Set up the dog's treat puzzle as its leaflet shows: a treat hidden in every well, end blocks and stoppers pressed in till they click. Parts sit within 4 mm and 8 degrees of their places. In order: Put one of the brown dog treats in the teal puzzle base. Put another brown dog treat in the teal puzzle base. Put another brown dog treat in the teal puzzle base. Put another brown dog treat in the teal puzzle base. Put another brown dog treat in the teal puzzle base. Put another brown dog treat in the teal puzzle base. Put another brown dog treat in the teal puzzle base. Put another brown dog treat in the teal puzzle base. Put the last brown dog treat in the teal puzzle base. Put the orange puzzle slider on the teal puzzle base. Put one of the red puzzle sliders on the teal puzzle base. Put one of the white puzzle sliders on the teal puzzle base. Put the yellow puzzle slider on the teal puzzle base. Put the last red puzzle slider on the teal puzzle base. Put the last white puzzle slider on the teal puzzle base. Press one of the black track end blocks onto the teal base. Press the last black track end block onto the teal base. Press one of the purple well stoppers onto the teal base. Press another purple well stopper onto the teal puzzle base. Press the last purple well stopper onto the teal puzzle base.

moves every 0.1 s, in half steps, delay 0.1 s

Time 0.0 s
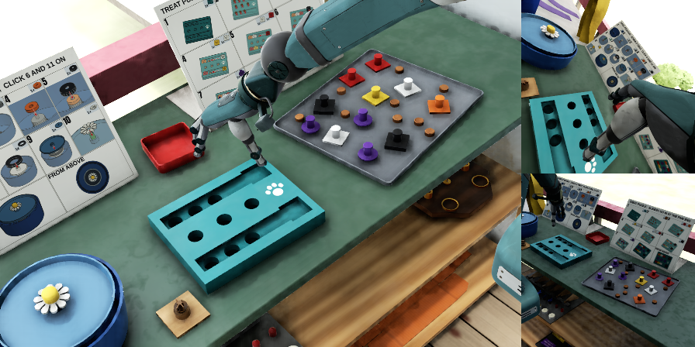C543 R469694467500600499406500534096t515488623i521606624m504606625e569595436

hold
Rm500498500
Ri498500500m500481499
Ri496500500m500456485
Ri495500500m501445462
Rm502460457
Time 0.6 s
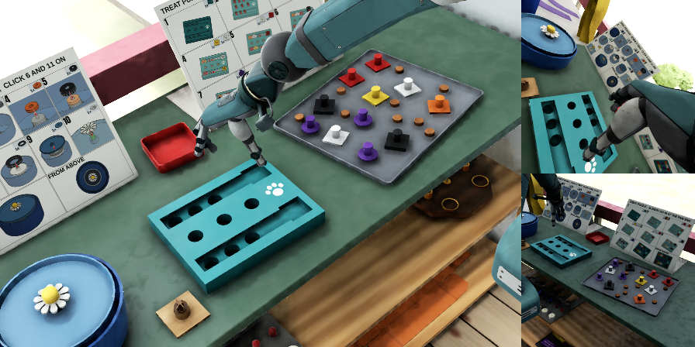C543 R469694467500600499406500534085t515488623i518605624m504571617e569595436

Ri498500500m502483470
hold
Rm500499494
Rt500501500i500499500m500500495
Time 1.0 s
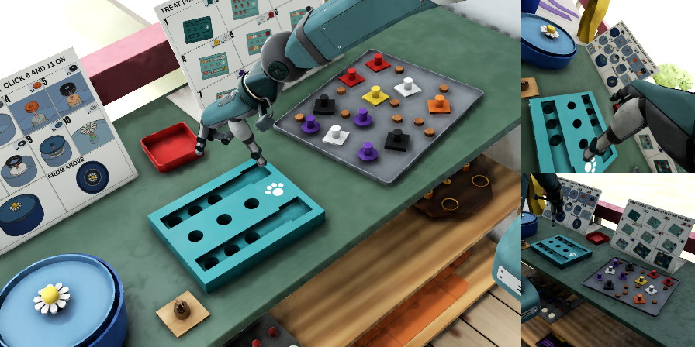C543 R469694467500600499406500534071t515488623i516605624m506543578e569595436

R505502512500502500500t500512501i500489501
R516508531500506500500t500513501i500487501
R526514552500510500500t500514501i500485501
R537520571500514500500t500513500i500486500
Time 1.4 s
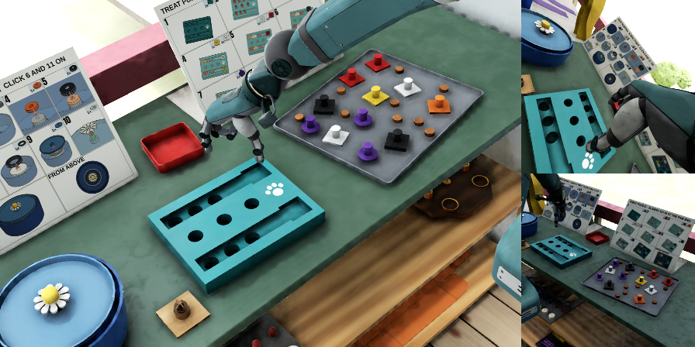C543 R471695471500600499407500537054t515499624i516593625m506544574e569595437

R546522582500516500500t500513500i500487500
R550522584500518500500t500513500i500488500
R556522582500518500500t500511500i500488500
R558522582500518500500t500510500i500495500
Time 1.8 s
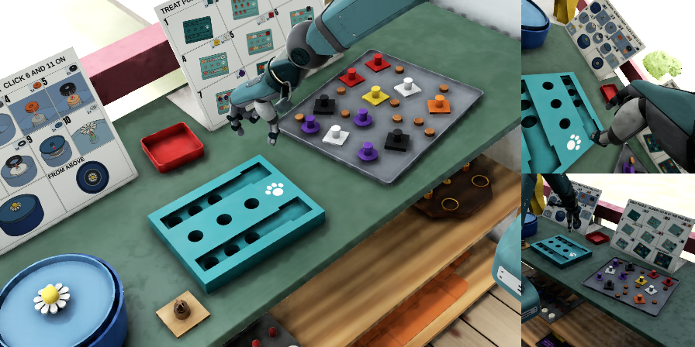C543 R481700488500600499413500549030t515515625i516576625m506544574e571596443

R562522581500518500500t500507500i500495500
R565524579500518500500t500502499i500495499
R569522575500518500500t501511497i501483496m500500497
R571522573502518500500t500504499i500496499m500500499
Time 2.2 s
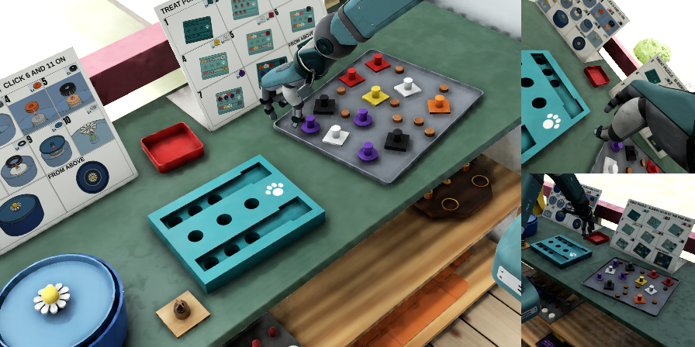C543 R494705505499600499420500560018t515523624i516568625m506543574e574596450

R573522571502518498500t501511498i501492498m500500498
R577522568500518498500t499496501i499509502m500500502
R580520564500518500500t499495502
R582520562502518500500t499493502
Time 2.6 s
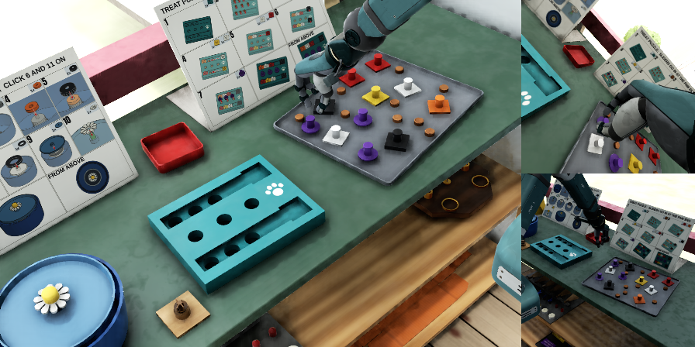C543 R510710520500600499429500571010t516529623i516565624m506543573e578597456

R584522558500518498500
R586522554500518498500
R591522551500520500500
R591520547502520500500
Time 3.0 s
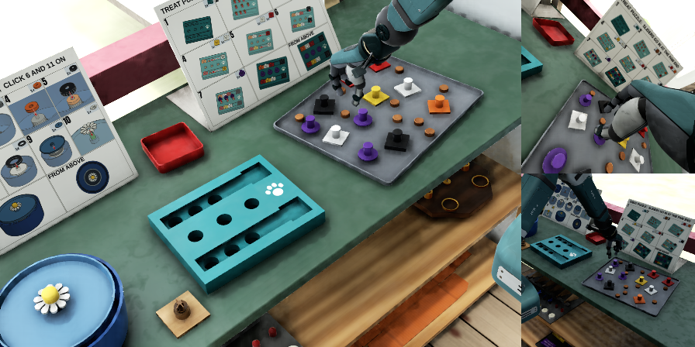C543 R528715531500600500440500580017t515524625i515570625m506543574e584597462

R591520543500518498500
R589520538500518498500
R580516532500516500500
R565512523502512500500
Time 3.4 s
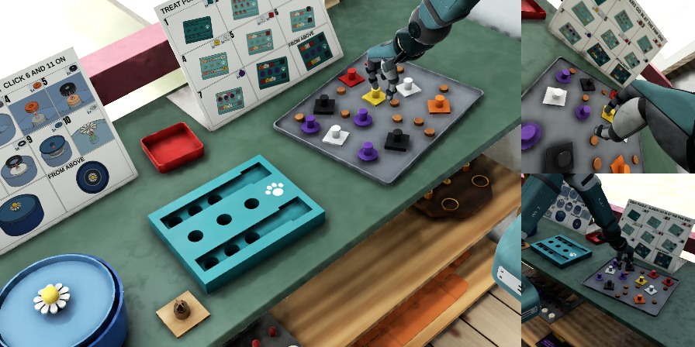C543 R547719540500600499452500588018t515524625i515570625m506543574e590598467

R543508513500508500500
hold
R506500502
hold
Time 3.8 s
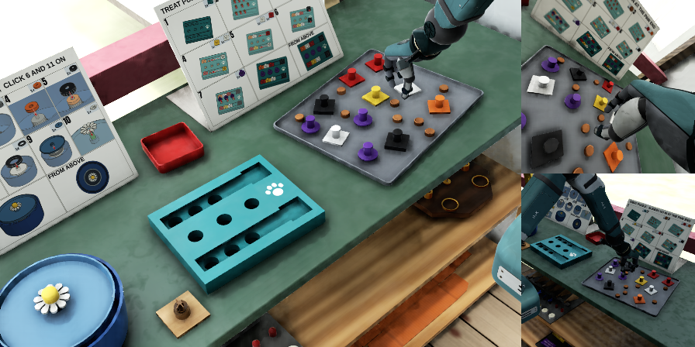C543 R554720542500600500457500590018t515524625i515570625m506543574e593598469

hold
hold
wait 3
R500524500
R500550500
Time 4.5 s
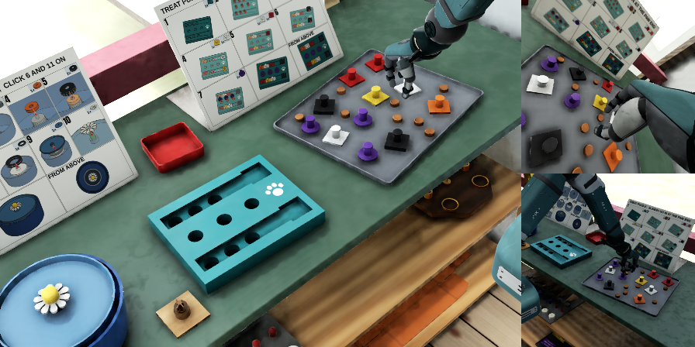C543 R554721542500600500457500590018t515524625i515570625m506543574e593598469

R500568500
R502574498
R502562498
R500544500
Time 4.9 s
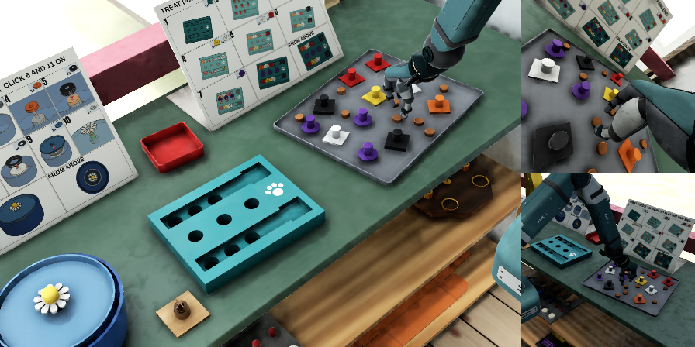C543 R554736542500600499457501590018t515524625i515570625m506543574e590606476

R500522500
hold
hold
Rt501506500i500495500
Rt500506500i500491500
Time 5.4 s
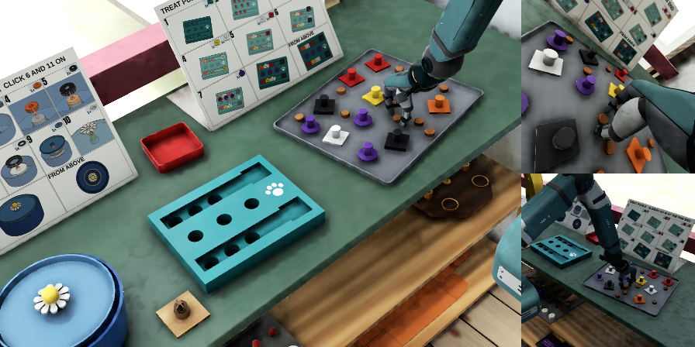C543 R554740542500600500457500590018t515524625i515570625m506543574e588610479

Rt500506500i500496500
Rt500505500i500495500
Rt500503499i500498499m500500499
Rm500500498
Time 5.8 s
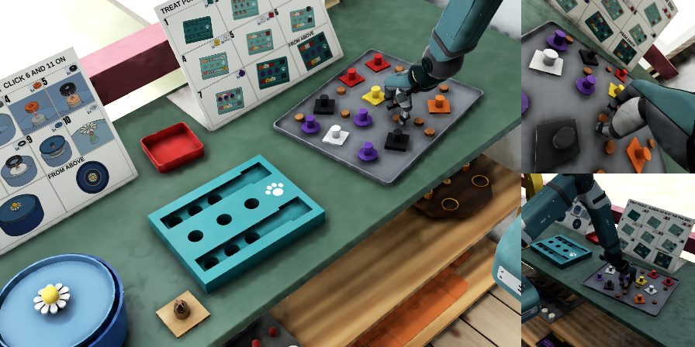C543 R554740542500600500457500590009t515530625i515564625m506543574e588610479

Rt500503499i500497499m500500497
hold
Rm500500498
hold
hold
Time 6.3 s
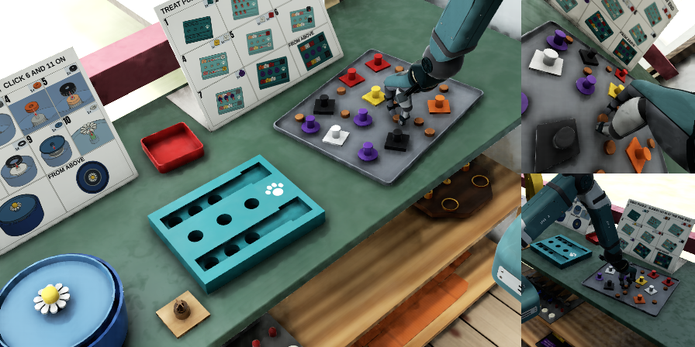C543 R554740542500600500457500590008t515530624i515563625m506544571e588610479

R500474500
R494448496500498500500
R473436482500492500500
R450440468500488500500
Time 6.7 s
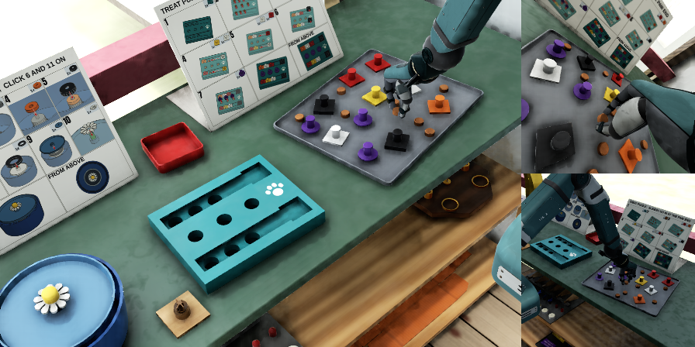C543 R553732541500600500456500590008t515530624i515563625m506544571e590606476

R429462457500484500500
R415482448500480500500
R408494445500478500500
R406500445500478500500
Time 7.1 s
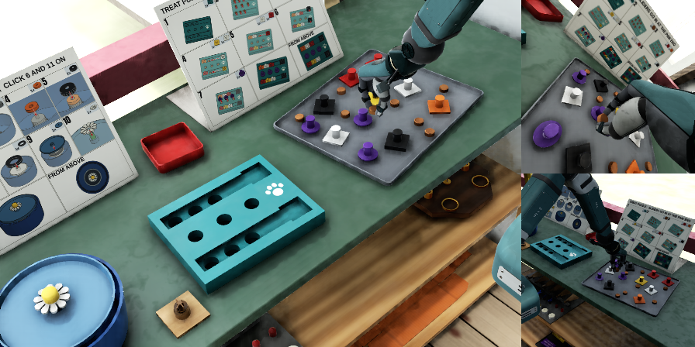C543 R535725530500600500442500581008t515530624i515563625m506544571e584601467

R408502443500478500500
R408500441498480500500
R406498441498480502500
R406500441500480502500
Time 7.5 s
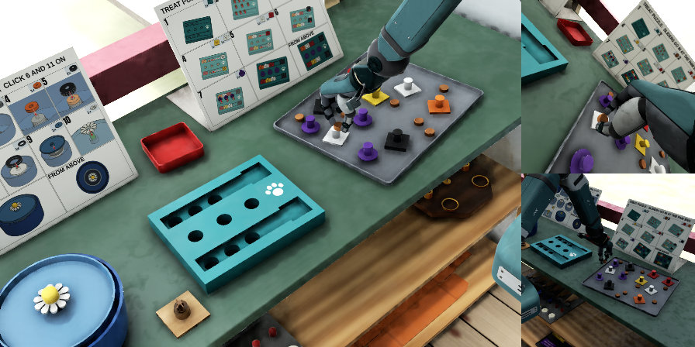C543 R517725520501600500431500573008t515530624i515563625m506544571e577602463

R408500441500480500500
R408500443500480500500
R408500443500480502500
R408500441500482502500
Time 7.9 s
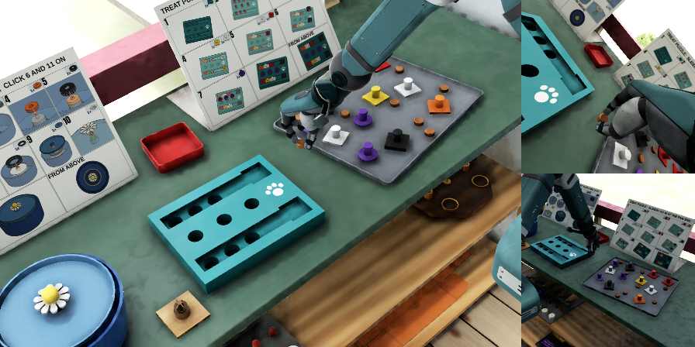C543 R497725508501600500421500561008t515530624i515563625m506544571e569605458

R408498441500482502500
R408500441500482502500
R408500441500484500500
R408500441500484500500
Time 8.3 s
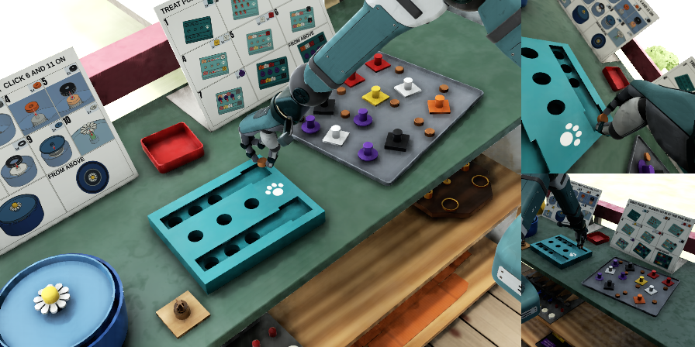C543 R477725495500600500413500550008t515530624i515563625m506544571e560610454

R410500441500484502500
R410500443500486502500
R410500443500486502500
R412500444500486502500
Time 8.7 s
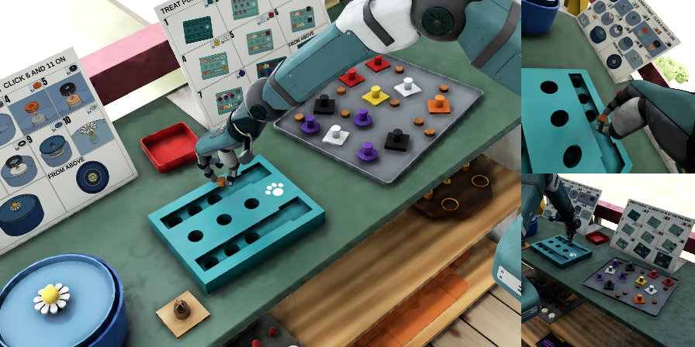C543 R455725482500600500407500538008t515530624i515563625m506544571e549621447

R416502444500488500500
R421506450500490500500
R442514464500492502500
R466520475
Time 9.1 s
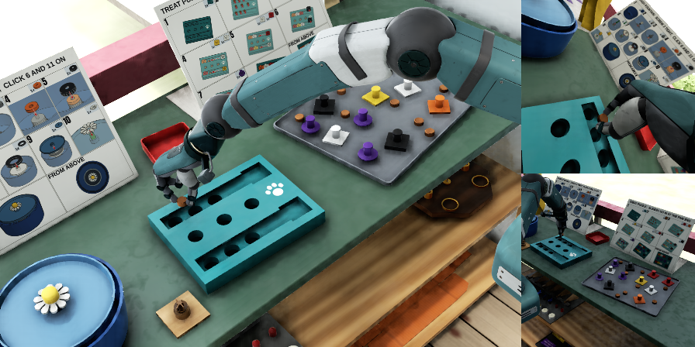C543 R440726472501600500405501531008t515530624i515563625m506544571e543630444

R485512489500498502500
R494504496
hold
hold
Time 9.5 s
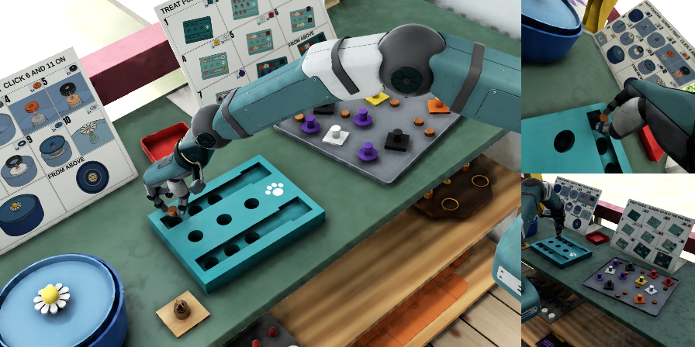C543 R437729470500600500404500529008t515530624i515563625m506544571e540635443

hold
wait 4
R500508500
R500516500
R500516500
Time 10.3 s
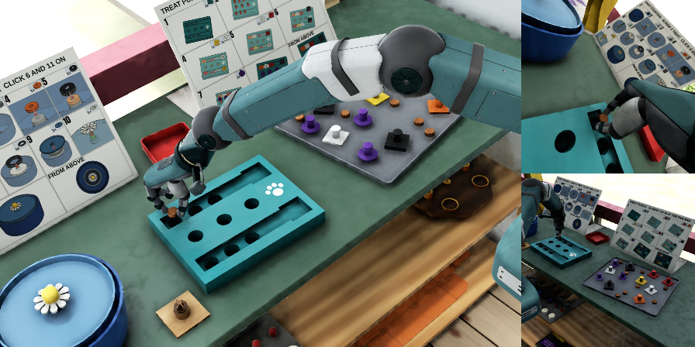C543 R437730470500600500404500529008t515530624i515563625m506544571e540636443

R500514500
Rt500501500i500499500
Rt500499500i500501500
Rt500497500i500503500
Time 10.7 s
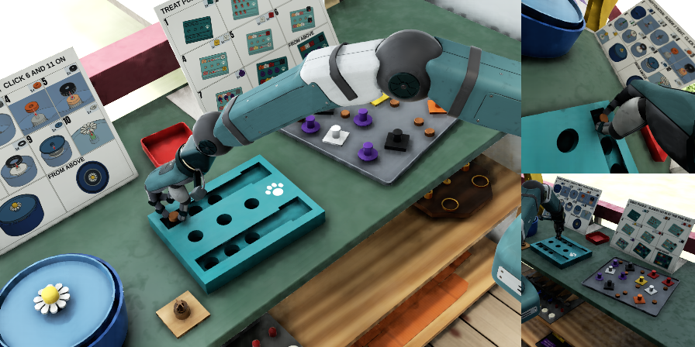C543 R436732470500600500404500529009t515530624i515563625m506544571e539638443

R500500500t500497500i500503500
hold
Rm500500502
Ri500501500
Ri500501500m500500502
Rm500500502
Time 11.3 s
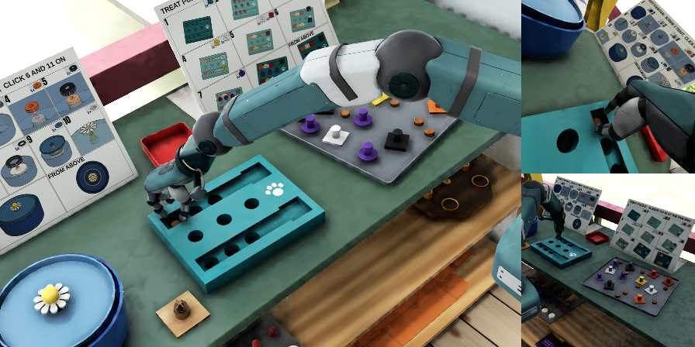C543 R436732470500600500404500529013t515527624i515567625m507544573e539638443

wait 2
R511482513500502500500
R524468528500504500500
R545474549500508500500
R561490569500514500500t500497500i500502500
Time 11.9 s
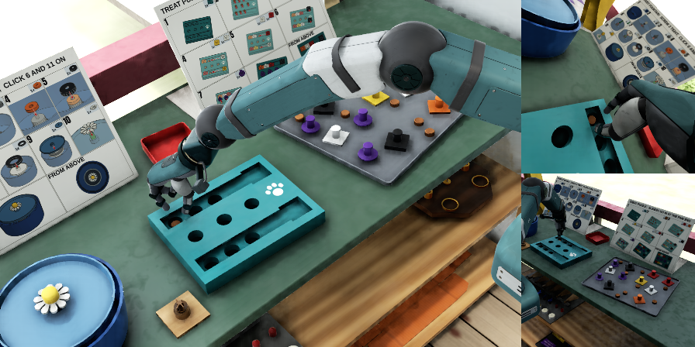C543 R440728474500600500405500532014t515527624i515567625m507543574e543631445

R567498579500516500500
R570500581500516500500
R572500581500516498500
R572500581500516498500
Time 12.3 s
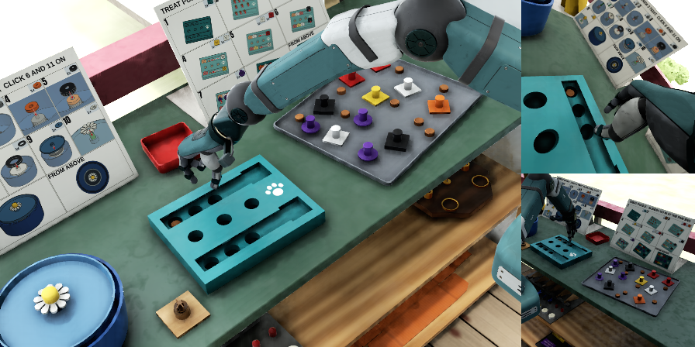C543 R455728491499600500410499543017t515524624i515569625m507544574e549624452

R570500583500516500500
R570498583500518500500
R572500583500518498500
R574500583500518498500
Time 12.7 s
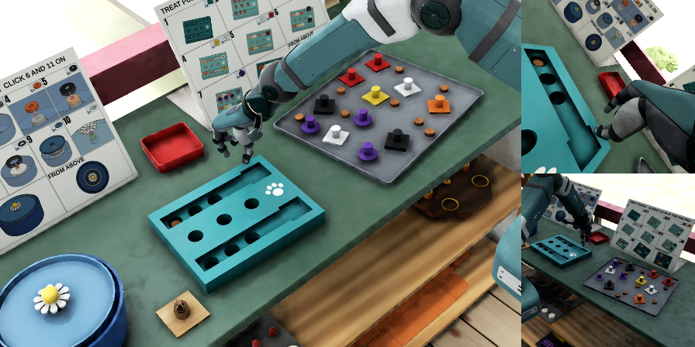C543 R470728509500600500416500554017t515524624i515569625m507544574e556620460

R572500583500518500500
R572500583500518500500
R572500581500516498500
R572500581500516498500
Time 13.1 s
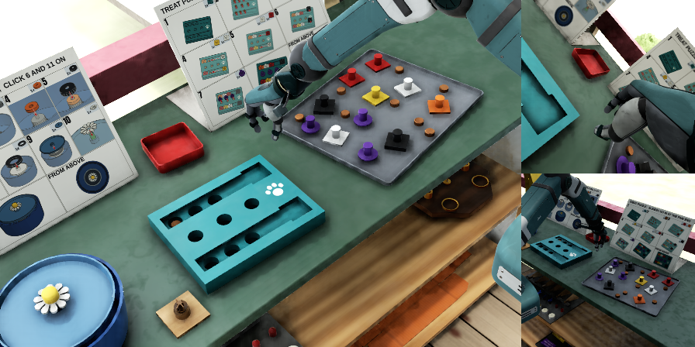C543 R486728526500600500424500565017t515524624i515569625m507544574e563619467

R572500583500518500500
R574500583502518500500
R574500582502518500500
R572500581500518500500
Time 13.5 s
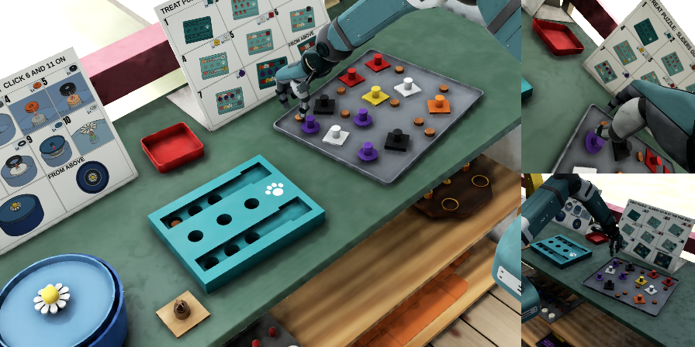C543 R499728542500600500432500574017t515524624i515569625m507544574e568619473

R572500583500518500500
R574500583500516500500
R571500579500516500500
R565504571500514500500
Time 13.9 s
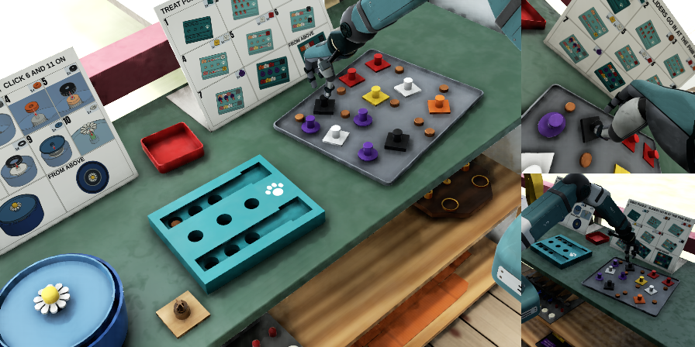C543 R515728560500600500443500582017t515524624i515569625m507544574e575622480

R548514552502510500500
R530522532502506500500
R515516515
hold
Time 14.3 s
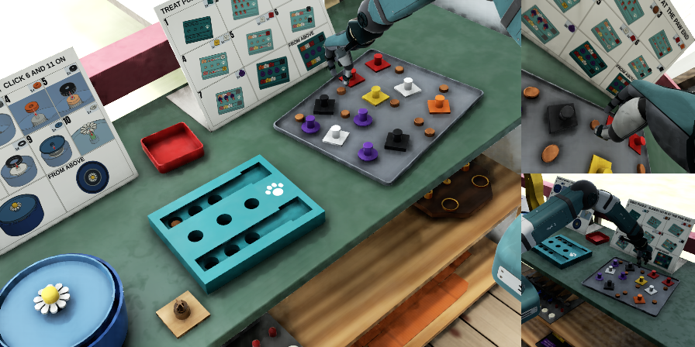C543 R525731571500600500450500587017t515524624i515569625m507544574e579627486

hold
hold
hold
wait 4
R500520500
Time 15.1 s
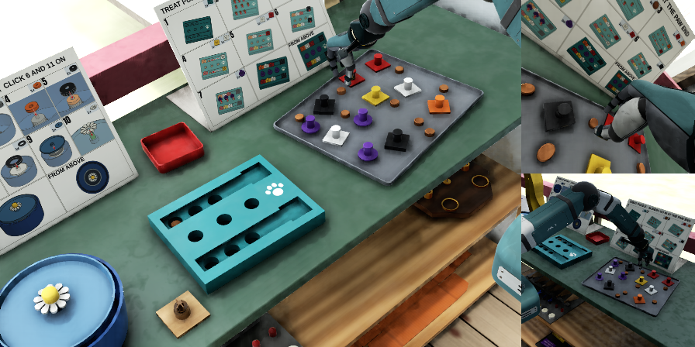C543 R525731572500600500450500587017t515524624i515569625m507544574e579627486

R500538500
R500542500
R500532500
R500518500
